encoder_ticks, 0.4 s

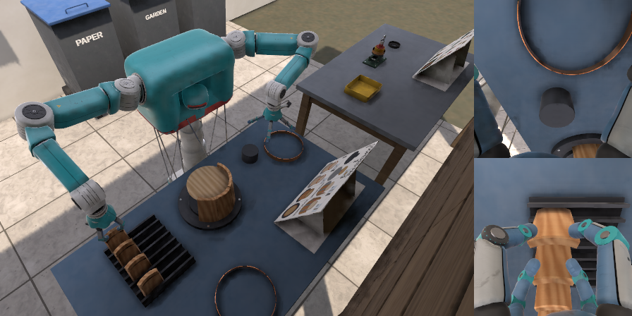R joints 81 103 -96 98 105 -77 -41, 354 -575 176, -9 -2 -100, 66 74 -8, 50, tips 0 -32 123, 32 0 123, 0 31 123, -31 0 123. L joints 79 64 -83 128 -96 77 116, 354 217 125, 1 0 -100, 82 57 1, 126, tips 0 105 99, 104 0 100, 0 -104 100, -104 0 100. Torso joints 440. Base. Camera 972 -570 1067, -48 44 -76, 67 74 1
2971,3224,958,3158,3237,1174,1581,50,0,-32,123,32,0,123,0,31,123,-31,0,123,2946,2775,1104,3504,959,2919,3364,126,0,105,99,104,0,100,0,-104,100,-104,0,100,440,0,0,2048

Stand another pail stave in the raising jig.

2957,3216,953,3157,3236,1195,1585,35,0,-22,123,22,0,123,0,22,123,-22,0,123,2946,2774,1104,3503,959,2919,3364,126,0,105,99,105,0,99,0,-106,98,-106,0,98,440,0,0,2048
